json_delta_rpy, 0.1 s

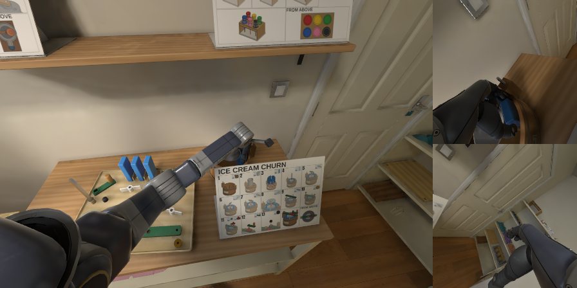R 357 -402 1279, 26 -33 -91, 89 -29 36, 96, tips 15 -12 123, 21 106 124, 4 106 125, -13 107 122, -28 104 102. L 680 46 1000, -2 -1 -100, -100 0 2, 41, tips 15 -8 124, 15 -85 125, 6 -43 72, -10 -41 61, -22 -39 56. Base. Camera 113 21 1597, 69 20 -69, 28 -96 0

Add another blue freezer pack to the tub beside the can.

{"left": {"position": {"x": -2.3, "y": 6.2, "z": 15.0}, "rotation": {"roll": 0.0, "pitch": 0.0, "yaw": 0.2}}}
